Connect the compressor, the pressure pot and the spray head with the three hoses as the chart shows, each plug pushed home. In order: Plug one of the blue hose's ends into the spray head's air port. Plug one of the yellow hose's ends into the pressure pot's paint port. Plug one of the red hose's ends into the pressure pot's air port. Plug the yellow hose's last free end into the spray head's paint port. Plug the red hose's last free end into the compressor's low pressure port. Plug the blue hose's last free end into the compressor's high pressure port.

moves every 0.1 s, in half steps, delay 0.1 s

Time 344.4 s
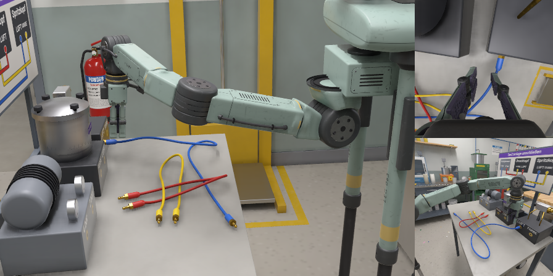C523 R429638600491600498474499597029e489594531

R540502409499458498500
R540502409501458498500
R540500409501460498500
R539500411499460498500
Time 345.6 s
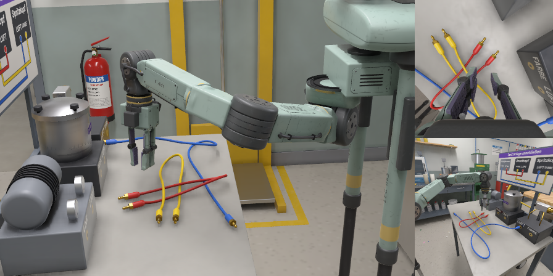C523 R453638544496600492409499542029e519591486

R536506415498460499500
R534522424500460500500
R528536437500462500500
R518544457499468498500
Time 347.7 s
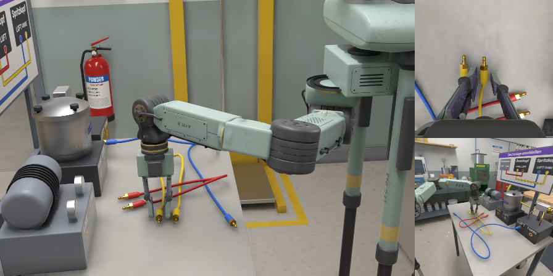C523 R465658520501599489400500494024e537599473

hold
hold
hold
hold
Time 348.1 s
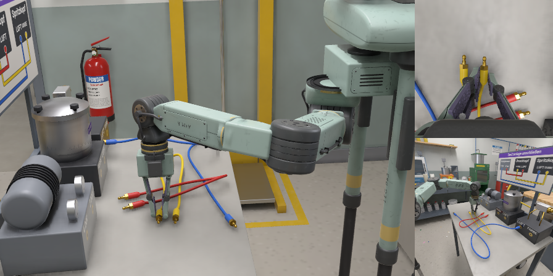C523 R465658520501599489400500494015e537599473

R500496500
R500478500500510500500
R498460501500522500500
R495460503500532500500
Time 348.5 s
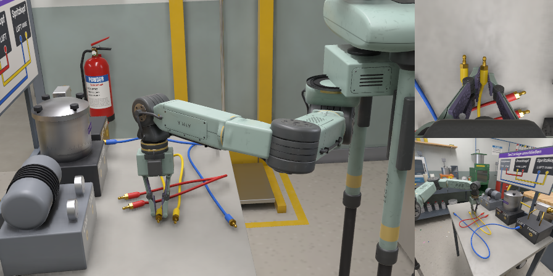C523 R465657520500599489400500497015e537598473

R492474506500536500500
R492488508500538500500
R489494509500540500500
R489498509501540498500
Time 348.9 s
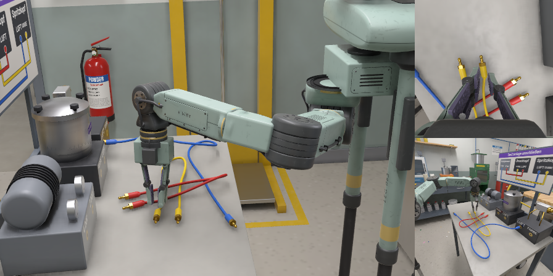C523 R463651521498599489402500521017e537596473

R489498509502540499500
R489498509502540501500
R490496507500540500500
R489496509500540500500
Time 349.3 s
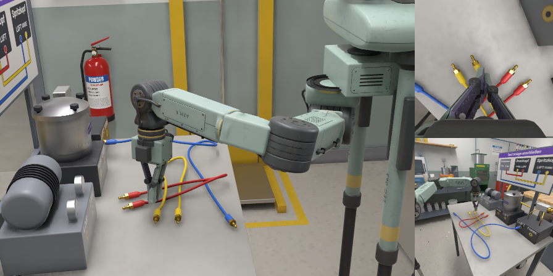C523 R461650523496600491412500548000e536598473

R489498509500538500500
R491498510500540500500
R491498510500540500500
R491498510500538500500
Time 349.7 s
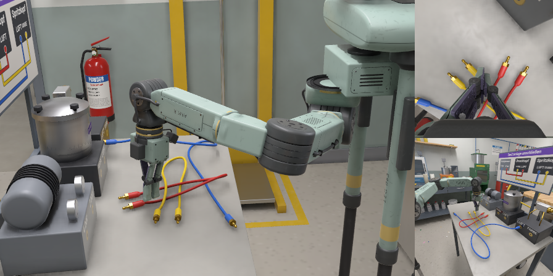C523 R459650525493600493430501572000e534599474

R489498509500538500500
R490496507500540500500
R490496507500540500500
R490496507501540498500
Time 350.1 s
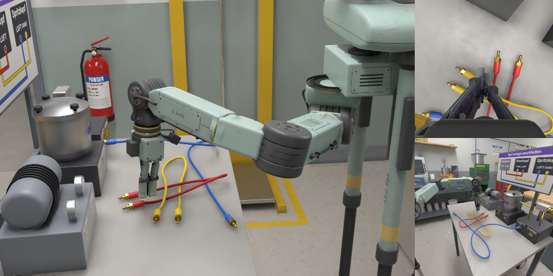C523 R457649527492600495453501588000e533601474

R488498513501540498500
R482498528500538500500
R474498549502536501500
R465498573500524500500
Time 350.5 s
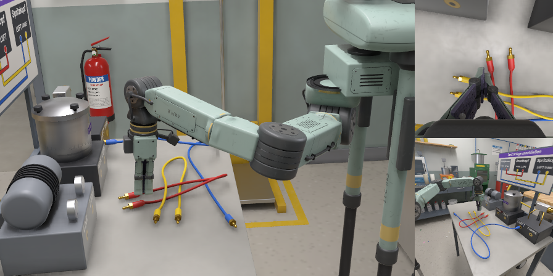C523 R454648530491600498480501598000e529602476

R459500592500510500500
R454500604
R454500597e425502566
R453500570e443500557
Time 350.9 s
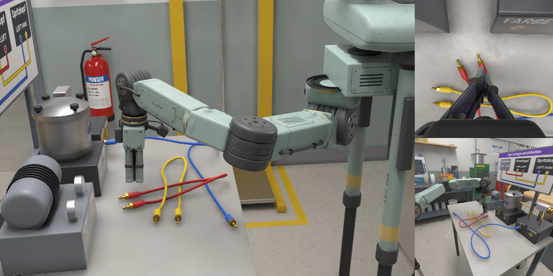C523 R446648548492600499491500600000e515601486

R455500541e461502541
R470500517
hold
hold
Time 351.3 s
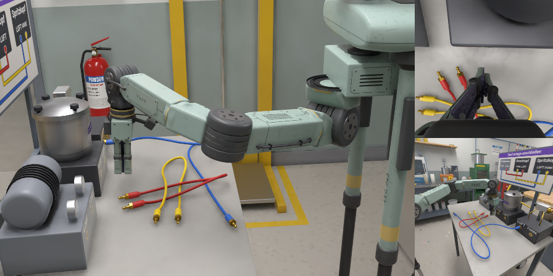C523 R438648558492600499491501600000e506601496

hold
R504482495500492500529
R508466486500480500500
R515472475500470500500
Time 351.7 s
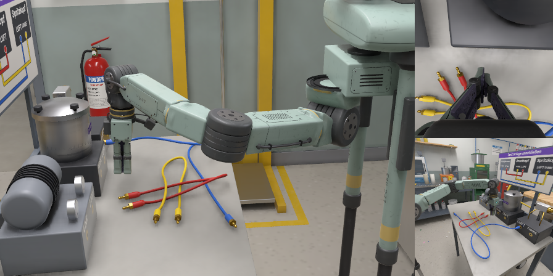C523 R438647558492600499489500599000e506601496

R522488467500464500500
R525500463500462500500
R527500462500460500500
R527500462500460500500
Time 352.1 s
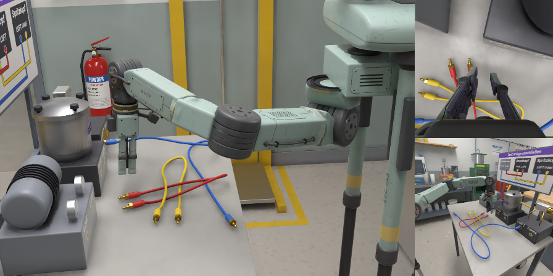C523 R442644552492600497465500594029e511598491

R525500461500460500500
R525500461500462500500
R525500461500462500500
R525500461500460500500
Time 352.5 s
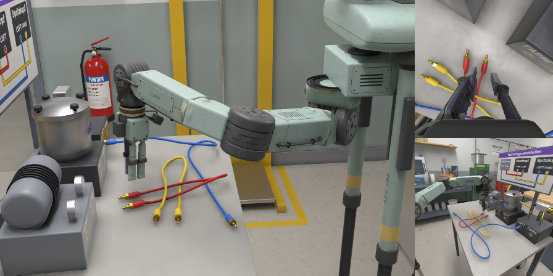C523 R447644544492600495440500580029e517597486

R525500461501460498500
R527500462501462498500
R527500462500462500500
R525500461500460500500
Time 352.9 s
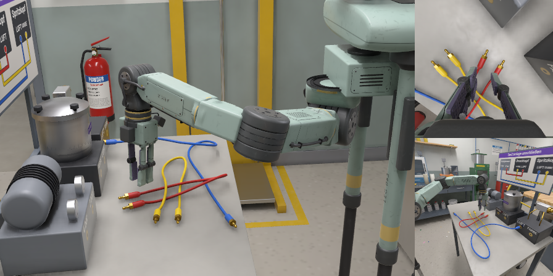C523 R453644536494600493420500560029e524595481

R525500463500460500500
R525502463500460500500
R525504463500462500500
R525508463501460498500
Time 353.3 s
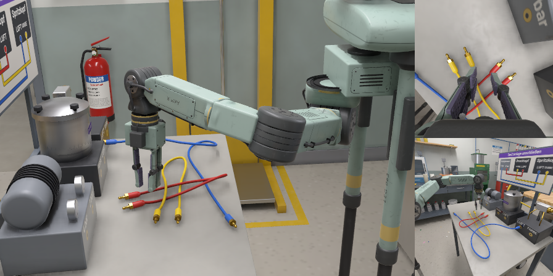C523 R458644528496600492406499535029e531594477

R521514469501462498500
R515518475498470499500
R511516482498478499500
R507510491500486500500
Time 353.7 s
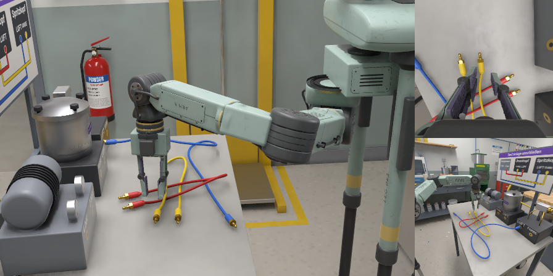C523 R462646521499600491400499510029e536594474

hold
hold
hold
R501524502
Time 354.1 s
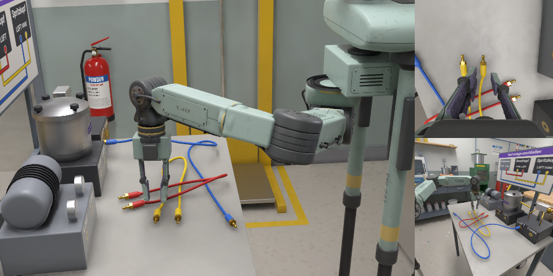C523 R463648520499600491400499503029e538594474

R501548502499498498500
R501556502
R500546500
R502528499
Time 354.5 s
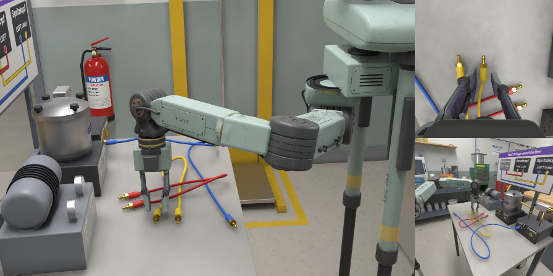C523 R463656520500600490400501502029e536597473

R501510498
hold
hold
R500500500500500500471
hold
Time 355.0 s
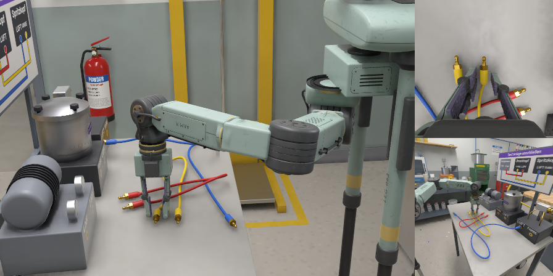C523 R464659520500600490400500502029e537599473

hold
hold
hold
hold
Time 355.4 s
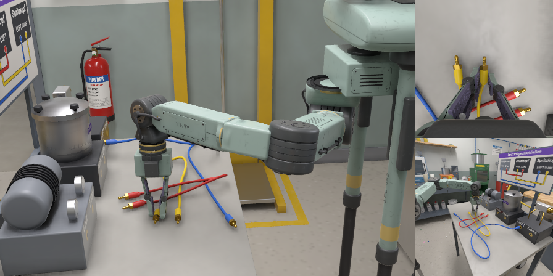C523 R464659520500600490400500502015e537599473

hold
hold
R500490500500504500500
R500474500500512500500
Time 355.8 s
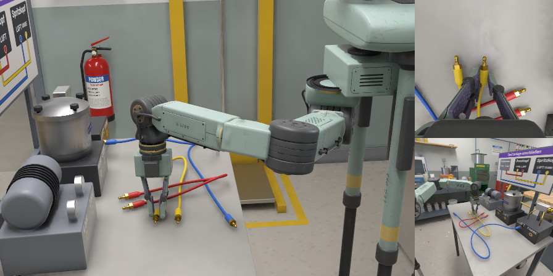C523 R464659520500600491400500503015e537599473

R498464501500522500500
R495466505500528500500
R494478507500530500500
R492486506500532500500
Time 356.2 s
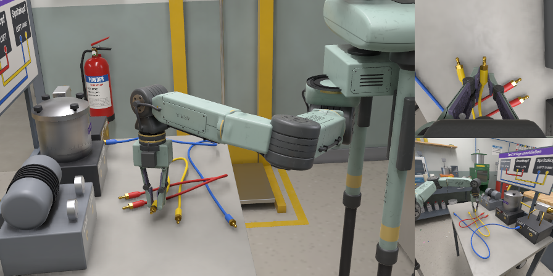C523 R463652521499600491402500519015e537597473

R493492504500530500500
R495496505500522500500
R497500503500514500500
hold
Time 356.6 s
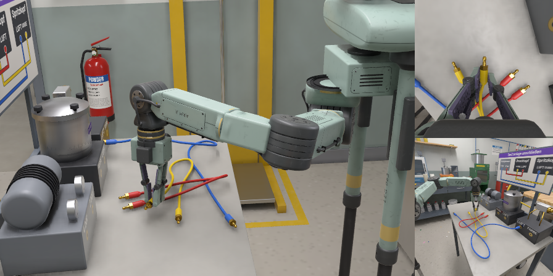C523 R462651522497600491407500536015e536597474

R500500500
hold
hold
hold
